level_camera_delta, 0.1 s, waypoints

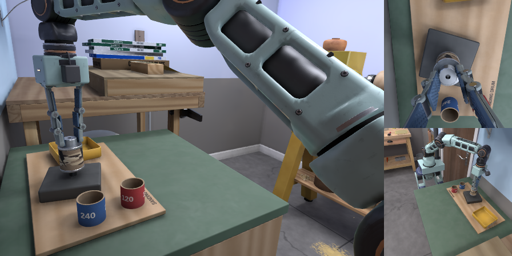R -286 196 563, 1 100 0, 64 0 77, 31. Base. Camera 347, 1 28 96, 100 -5 0

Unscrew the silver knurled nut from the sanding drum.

R500502500500501500510 B500500500
